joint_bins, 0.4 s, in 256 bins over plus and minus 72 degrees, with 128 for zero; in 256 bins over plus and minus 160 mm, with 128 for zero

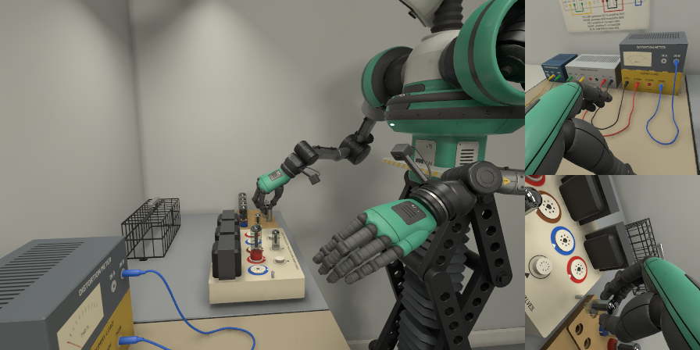R joints 1 41 -33 122 -4 -72 21, 411 -219 138, 15 -42 -90, 95 31 1, 14, tips 14 31 125, 25 59 126, 7 59 125, -10 41 57, -22 41 51. L joints -47 19 12 140 3 -35 60, 340 279 201, 50 -32 -81, -78 -57 -25, 96, tips 15 12 123, 21 -106 124, 4 -106 125, -13 -107 122, -28 -104 102. Torso joints 462. Base. Camera 507 685 411, -9 -98 -18, -100 10 -1

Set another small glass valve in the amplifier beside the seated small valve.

136 100 116 117 104 102 142 1 128 128 128 128 128 128 128 128 128 128 129 127 128 129 127 128 128 128 128 128 128 128 255 128 128 128 128 128 128 128 128 128 128 128 128 128 128 128 128 128 128 128
